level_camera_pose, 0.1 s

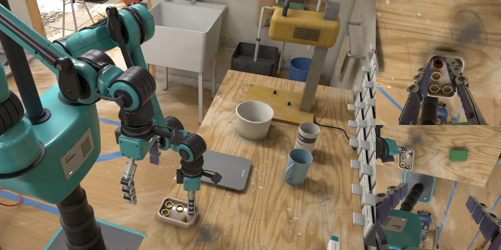R -100 593 525, 0 100 0, -33 0 -95, 116. L 15 915 714, 0 100 0, 2 0 -100, 33. Camera 974, 0 63 78, 100 0 0
R475648381500600500467500405116 L504729428500600500502500400033

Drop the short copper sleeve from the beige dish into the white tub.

L504731428
